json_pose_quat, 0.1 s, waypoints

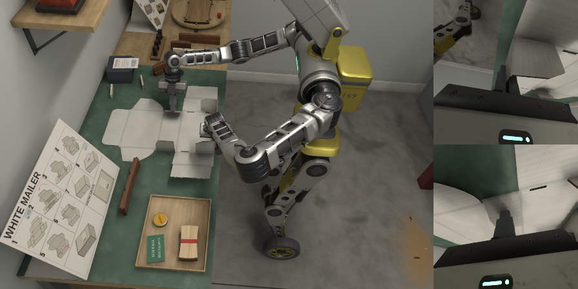R 572 -69 42, 0 37 -93, -100 0 0, 0. L 380 88 52, 0 -46 -89, 100 1 0, 3. Base. Camera 352 977 1082, 1 -64 -77, -100 -6 4
{"right": {"position": [0.572, -0.069, 0.042], "rotation": [0.134, -0.693, 0.695, 0.134], "gripper": 0.000}, "left": {"position": [0.380, 0.088, 0.052], "rotation": [0.168, 0.685, 0.689, -0.166], "gripper": 0.003}, "base": [0.000, 0.000, 0.000]}

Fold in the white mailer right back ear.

{"right": {"position": [0.571, -0.057, 0.020], "rotation": [0.123, -0.695, 0.698, 0.123]}, "left": {"position": [0.380, 0.088, 0.062], "rotation": [0.166, 0.688, 0.686, -0.168], "gripper": 0.000}, "base": [0.001, 0.000, 0.000]}
